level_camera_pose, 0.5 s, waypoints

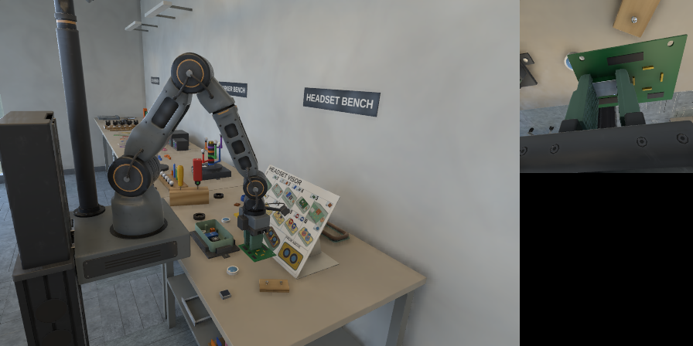R 2 472 827, 1 100 0, 53 0 -85, 23. Base. Camera 610, 1 29 96, 100 -5 0
R500618457501600500553500415023 B500500500

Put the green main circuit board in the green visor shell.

R477621480500600501553500415017
